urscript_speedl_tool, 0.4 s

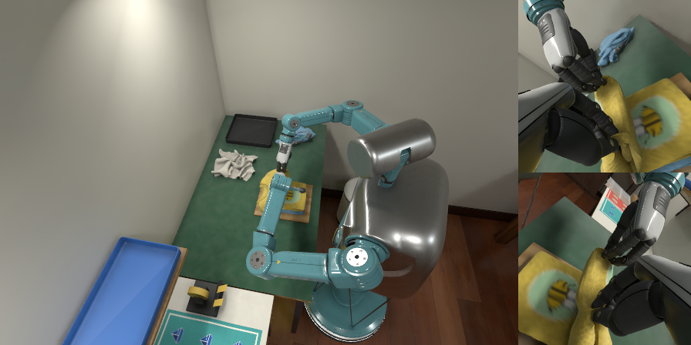R 63 1034 834, 0 100 0, -44 0 -90, 0, tips 14 44 123, 22 54 125, 4 55 125. L 40 1035 712, 0 100 0, 8 0 -100, 0, tips 15 -41 123, 23 -55 124, 5 -56 124. Base. Camera 1195, -4 78 62, 100 5 0

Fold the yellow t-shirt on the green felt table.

speedl(in_tool([0.063, -0.017, 0.046, 0.00, 0.00, 0.00]), a=5) # right
rq_move(255) # right
set_thumb([0.000, 0.000, 0.000]) # right
set_index([0.000, 0.000, 0.000]) # right
set_middle([0.000, 0.000, 0.000]) # right
speedl(in_tool([0.061, 0.019, 0.046, 0.00, 0.00, 0.00]), a=5) # left
rq_move(255) # left
set_thumb([0.000, 0.000, 0.000]) # left
set_index([0.000, 0.000, 0.000]) # left
set_middle([0.000, 0.000, 0.000]) # left
set_base([0.000, 0.000, 0.000])
